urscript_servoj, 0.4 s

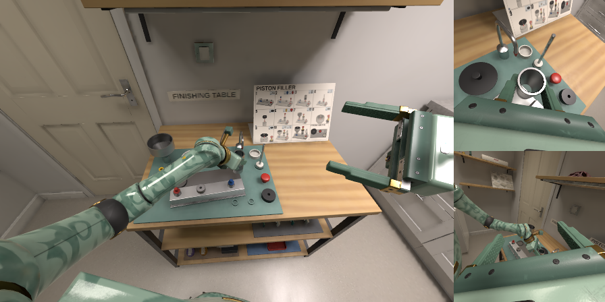R joints 22 48 -1 136 -90 60 -64, 377 -134 445, 30 95 -7, 89 -25 39, 110. L joints 38 20 -44 95 46 -71 -146, 571 59 134, 61 -39 -69, -54 -84 0, 45. Torso joints 387. Base. Camera 129 16 626, 69 14 -71, 20 -98 0
servoj([0.3901, 0.8429, -0.0182, 2.3745, -1.5633, 1.0442, -1.1205]) # right
rq_move(0) # right
servoj([0.6606, 0.3456, -0.7751, 1.6568, 0.8059, -1.2317, -2.5534]) # left
rq_move(150) # left
set_torso([0.387])
set_base([0.000, 0.000, 0.0000])

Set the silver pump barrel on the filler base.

servoj([0.3887, 0.8432, -0.0174, 2.3755, -1.5639, 1.0439, -1.1198]) # right
servoj([0.5517, 0.6290, -0.6716, 1.9497, 0.9743, -1.2739, -2.5367]) # left
rq_move(173) # left
set_base([0.000, 0.000, -0.0001])
